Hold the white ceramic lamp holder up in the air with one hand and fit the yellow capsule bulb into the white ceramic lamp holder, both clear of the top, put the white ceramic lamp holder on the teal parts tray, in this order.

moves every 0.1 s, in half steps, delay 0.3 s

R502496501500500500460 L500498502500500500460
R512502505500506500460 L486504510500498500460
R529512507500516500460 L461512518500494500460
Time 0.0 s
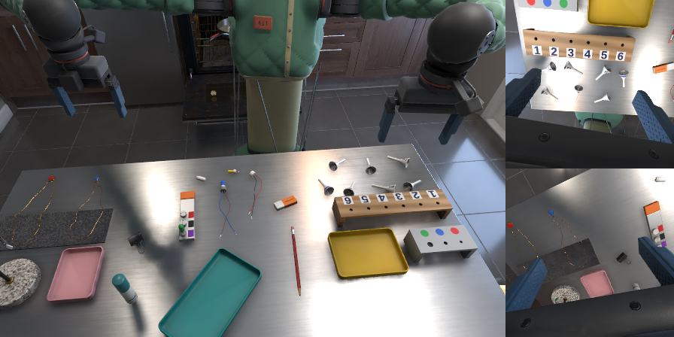C547 R406610401500600500600500494110e332574503 L574609379500600500400500506110e669573462

R542520510500530500460 L433522529500488500460
R546522511500542500460 L412528537500484500468e459498461
R549522512500550500477 L397534543500478500500
R549520512500554500500 L392534546500472500500
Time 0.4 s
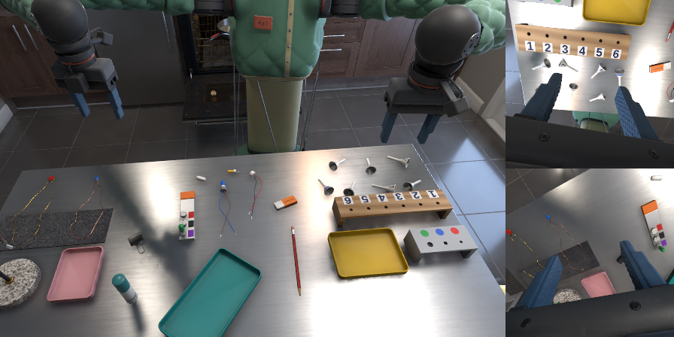C547 R410612402500600500599500486060e333574502 L569611381500600500400500503054e667573461

R546520511500556500500e517492471 L394534546499468502500
R542520510500556500500e518490473 L396534545499468502500
R542518510498556500500 L394538546500466502500e429498448
R542520510498556500500 L394540546500464500500
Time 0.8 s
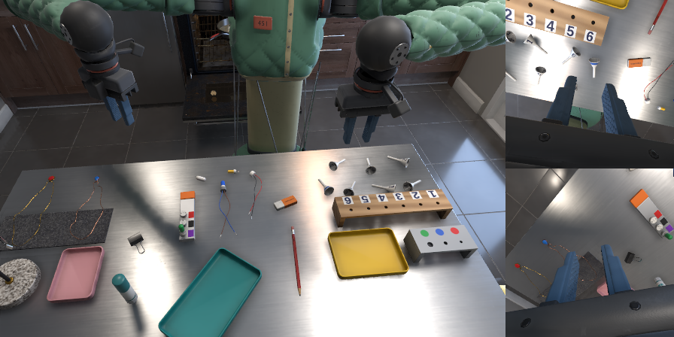C547 R420617404500600500588500452028e335574498 L547619390501600500401501485032e659572453

R542522510500556500500 L394540546500464500500
R539526509500556498500 L399546542500466502500
R540528511500556500500e517500471 L403554541500468502500e420514452
R537532509500552500500e517502471 L411562539499470502500
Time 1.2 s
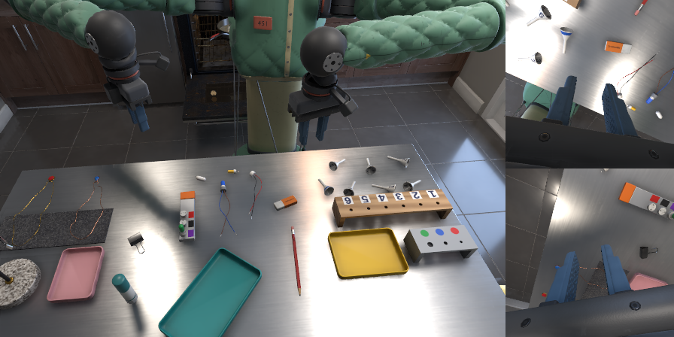C547 R428622405499600500561500421028e337572495 L525627399501600500408501461032e645571443

R533532508500546500500e516502473 L428564533498476500500
R527536508500540500500 L445570526500480500500
R520536507500532500500 L460566521500486502500
R518538506500524500500 L469560516500490502500
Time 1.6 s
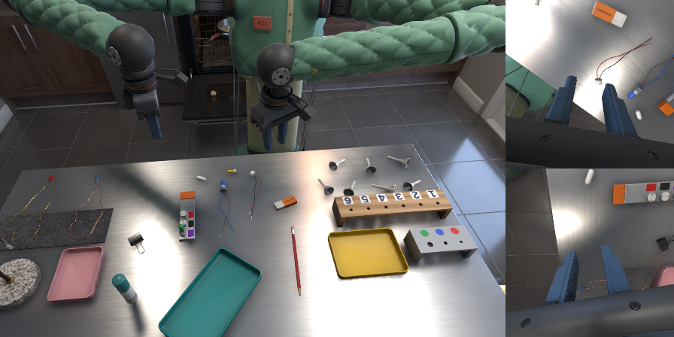C547 R435629407500600500526500403028e340571490 L505640407500600500419500441032e630572434

R516532504498514500500 L476548512499494502500
R511526503 L482536509
R509518504 L488524509
R505506503500500498500 L497508505500500500500
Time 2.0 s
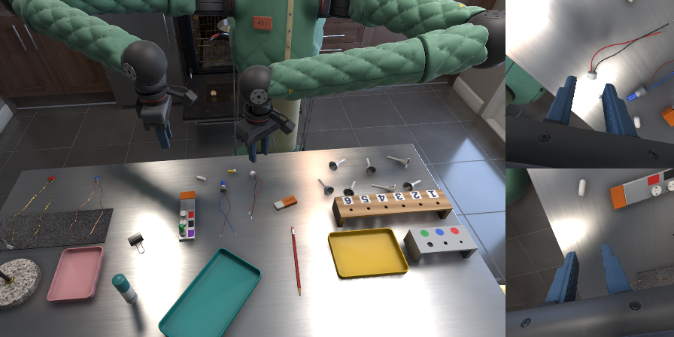C547 R439637407500600501505501400028e341573487 L496654411500600500425500433032e620579429

hold
L502496501
hold
hold
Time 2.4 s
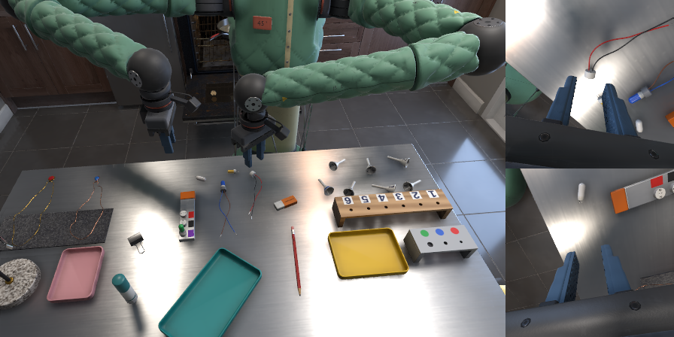C547 R440641408500600500504500400028e342575486 L494658412500600500426500433032e618582427

R503496503
R505494503 L505496503
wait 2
L500496502
hold
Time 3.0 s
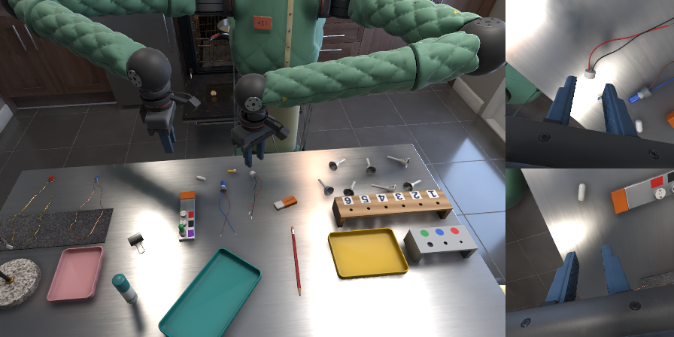C547 R440641408500600500504500400028e342575487 L494658412500600500426500433032e618582428

L500500502
R503496503 L502520500500498500500
L502540500500494500500e488524493
L502552500500490500500e485530491
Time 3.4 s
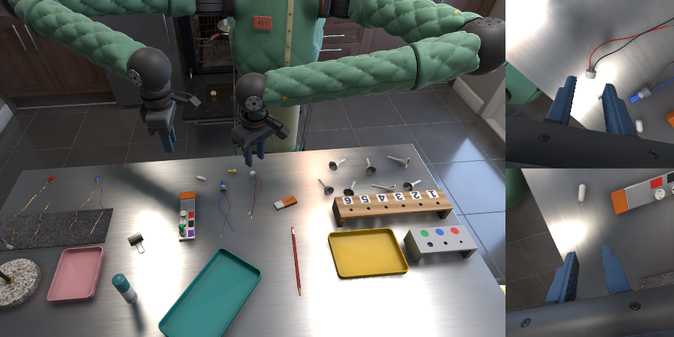C547 R440641408500600500504500400028e342575486 L494658412500600500426500433032e618582428

L500550498500490500500e485532491
L500544500
L500534502
L502520501
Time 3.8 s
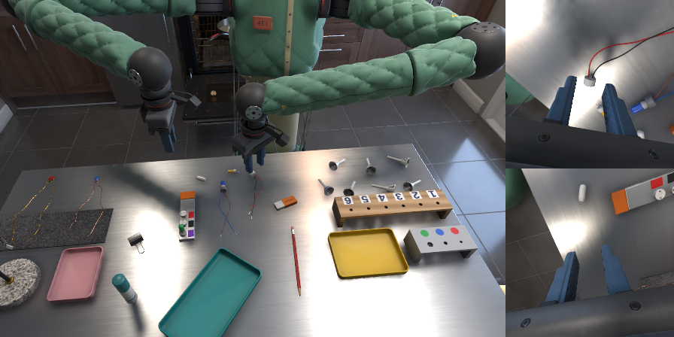C547 R441641408500600500504500400028e342575486 L494665411500600500429500430032e617585427

L502514501
L502506501
hold
L500500502
